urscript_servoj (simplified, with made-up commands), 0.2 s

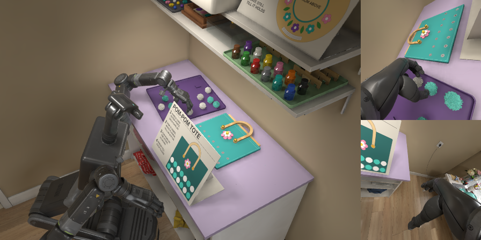R joints 57 111 17 123 118 -94 37, 319 -345 1044, 0 0 -100, 100 0 0, 96, tips 15 -12 123, 21 106 124, 4 106 125, -13 107 122, -28 104 102. L joints 121 101 -78 125 94 -76 14, 413 408 872, 1 0 -100, -98 20 -1, 44, tips 15 -17 125, 24 -76 125, 6 -76 125, -10 -40 66, -21 -39 60. Torso joints 101. Base. Camera 514 -955 2060, -6 73 -68, 100 6 -3
right: servoj([1.0014, 1.9398, 0.2959, 2.1474, 2.0668, -1.6404, 0.6409])
right: rq_move(0)
right: set_thumb([0.015, -0.012, 0.123])
right: set_index([0.021, 0.106, 0.124])
right: set_middle([0.004, 0.106, 0.125])
right: set_ring([-0.013, 0.107, 0.122])
right: set_little([-0.028, 0.104, 0.102])
left: servoj([2.1174, 1.7652, -1.3651, 2.1817, 1.6341, -1.3188, 0.2453])
left: rq_move(138)
left: set_thumb([0.015, -0.017, 0.125])
left: set_index([0.024, -0.076, 0.125])
left: set_middle([0.006, -0.076, 0.125])
left: set_ring([-0.010, -0.040, 0.066])
left: set_little([-0.021, -0.039, 0.060])
set_torso([0.101])
set_base([0.000, 0.000, 0.0000])

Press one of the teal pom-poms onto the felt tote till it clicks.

right: servoj([1.0005, 1.9394, 0.2952, 2.1484, 2.0659, -1.6394, 0.6410])
left: servoj([2.1213, 1.8130, -1.3531, 2.2002, 1.6757, -1.3292, 0.1885])
left: set_thumb([0.015, -0.018, 0.125])
left: set_index([0.024, -0.077, 0.125])
left: set_ring([-0.010, -0.041, 0.066])
set_base([0.000, 0.000, -0.0001])
